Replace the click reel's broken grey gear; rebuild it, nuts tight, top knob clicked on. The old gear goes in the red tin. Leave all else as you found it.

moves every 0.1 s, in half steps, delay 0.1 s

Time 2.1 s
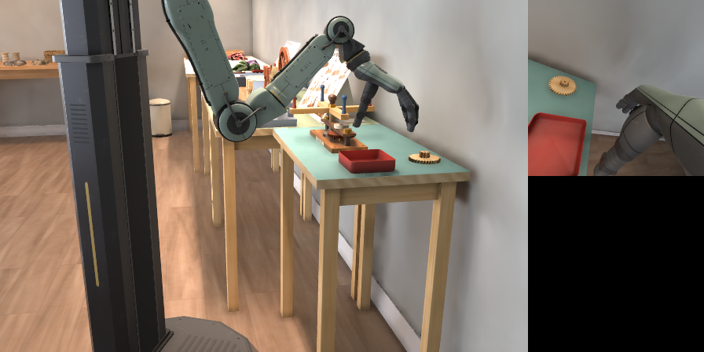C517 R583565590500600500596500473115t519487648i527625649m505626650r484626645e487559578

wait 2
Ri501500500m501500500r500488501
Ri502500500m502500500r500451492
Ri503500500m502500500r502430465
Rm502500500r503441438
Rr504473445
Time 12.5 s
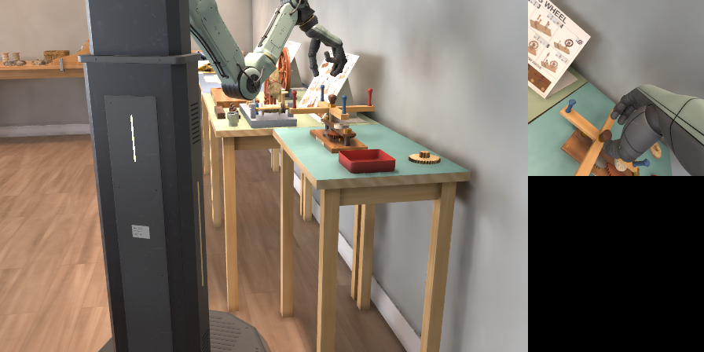C517 R559543709499600500597501523044t520525648i530588650m508587649r487548580e488545653

R527500486501510498500
R513500494
R506500498499502498500
hold
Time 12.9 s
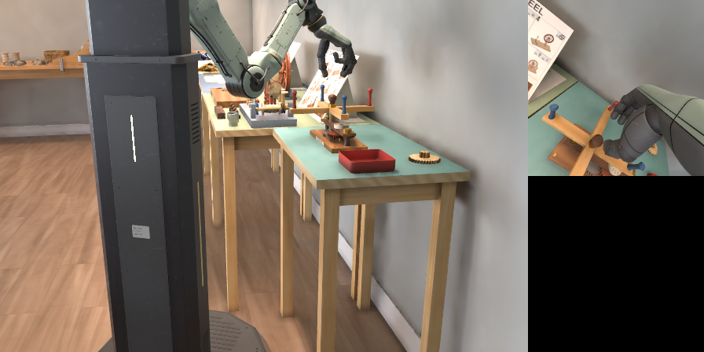C517 R565543707500600500599500517044t520525648i530588650m508587649r487548580e491544652

hold
R500500500
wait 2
R498512501
R496528499
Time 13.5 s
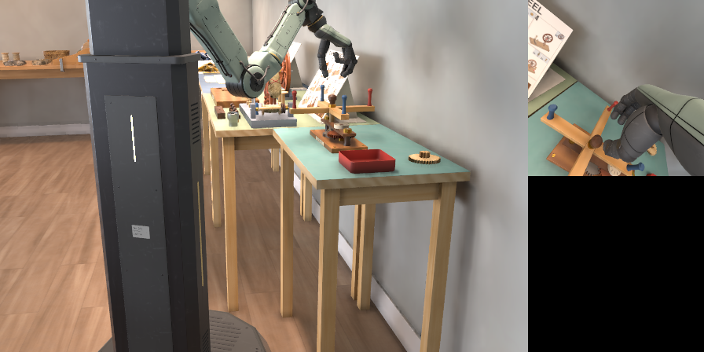C517 R565543707500600500599500516044t520525648i530588650m508587649r487548580e491544652

R492544500
R490556501
R490562501
R494558500
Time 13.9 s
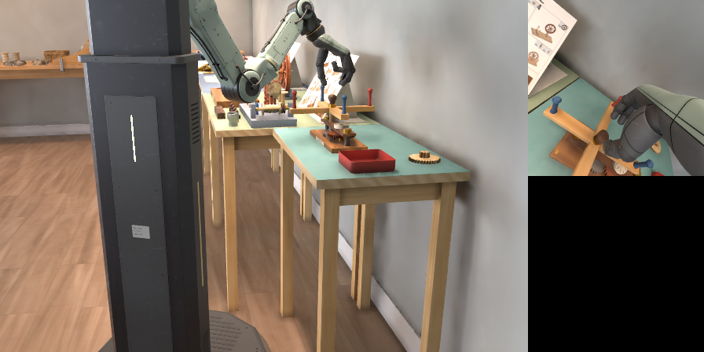C517 R564554707500600500599500516044t520525648i530588650m508587649r487548580e485549647

R498546499
R498534501
R498526501
R500522500
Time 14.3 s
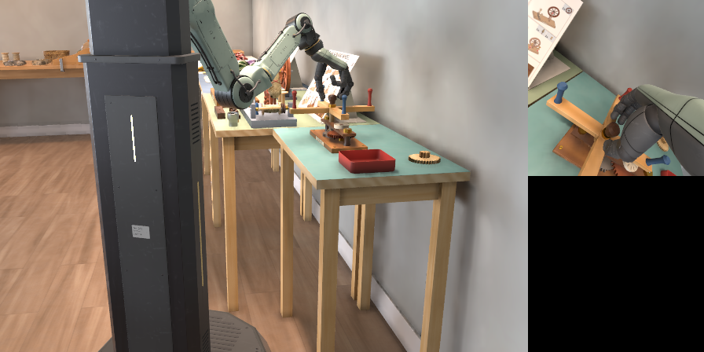C517 R563563707500600500599500516044t520525648i530588650m508587649r487548580e483551645

R500512500
hold
hold
Rt500501500i500499500m500499500
Rt500505500i500496500m500496500
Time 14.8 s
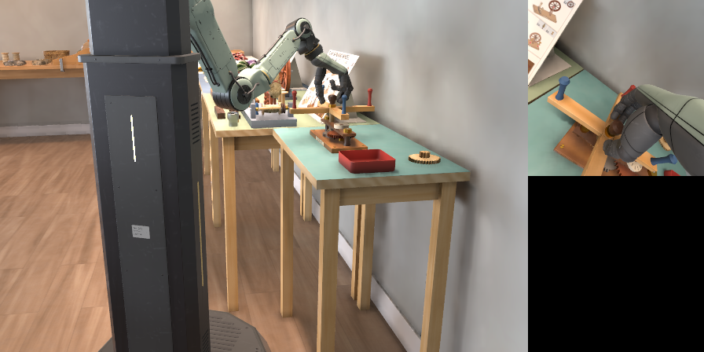C517 R563566707500600500599500516044t520525648i530588650m508587649r487548580e482552644

hold
Ri500496500m500496500
Rt500503500i500496500m500496500
Rt500503500m500496500
